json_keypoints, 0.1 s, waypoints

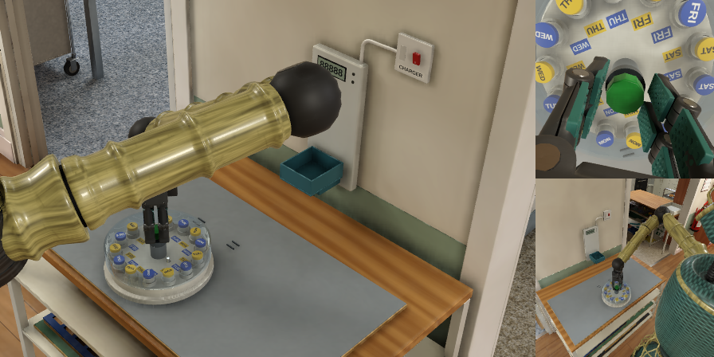R 576 -64 124, 0 0 -100, 72 70 0, 41. Base. Camera -396 -1066 1243, 66 48 -58, 60 -80 2
{"arm": {"points": [576.3, -63.7, 244.5, 554.4, -84.7, 124.5, 597.8, -42.4, 124.5]}, "base": [0.0, 0.0, 0.000]}

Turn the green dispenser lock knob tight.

{"arm": {"points": [576.2, -63.4, 244.6, 567.1, -92.4, 124.6, 584.8, -34.4, 124.6]}, "base": [0.4, 0.0, -0.001]}
